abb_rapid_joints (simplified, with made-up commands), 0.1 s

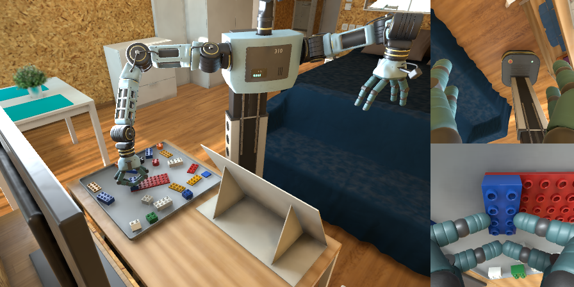R joints 57 103 -110 88 -60 26 47, 265 -603 24, 26 3 -97, -12 99 0, 21, tips 19 -19 107, 19 18 107, -19 7 108, -19 -7 108. L joints 118 42 -103 85 -70 98 -47, 510 215 392, 0 0 -100, 0 -100 0, 112, tips 19 66 131, 19 -66 131, -19 -66 131, -19 66 131. Torso joints 771. Base. Camera 1164 -472 733, -83 19 -52, 23 97 -2
T_ROB_R: MoveAbsJ [56.8,102.8,-109.8,88.2,-60.0,26.0,46.5], v10, fine, tool0;
T_ROB_R: g_MoveTo 20.8;
T_ROB_R: Set_thumb [18.5,-18.6,107.1];
T_ROB_R: Set_index [18.6,18.5,106.8];
T_ROB_R: Set_middle [-18.6,6.9,108.1];
T_ROB_R: Set_ring [-18.6,-6.9,108.1];
T_ROB_L: MoveAbsJ [118.3,41.8,-102.6,85.2,-69.7,98.4,-47.4], v10, fine, tool0;
T_ROB_L: g_MoveTo 111.7;
T_ROB_L: Set_thumb [18.6,66.1,131.0];
T_ROB_L: Set_index [18.6,-66.1,131.0];
T_ROB_L: Set_middle [-18.6,-66.1,131.0];
T_ROB_L: Set_ring [-18.6,66.1,131.0];
Set_torso [771.3];
Set_base [0.0,0.0,0.0];

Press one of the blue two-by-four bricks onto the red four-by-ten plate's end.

T_ROB_R: MoveAbsJ [57.0,103.9,-109.6,89.3,-59.6,25.9,45.8], v50, fine, tool0;
T_ROB_R: g_MoveTo 34.7;
T_ROB_R: Set_thumb [18.5,-27.6,111.1];
T_ROB_R: Set_index [18.6,26.5,110.8];
T_ROB_R: Set_middle [-18.6,21.9,108.1];
T_ROB_R: Set_ring [-18.6,-21.9,108.1];
T_ROB_L: MoveAbsJ [118.4,42.0,-102.6,85.5,-69.7,98.4,-47.3], v20, fine, tool0;
Set_base [0.0,-0.1,0.0];
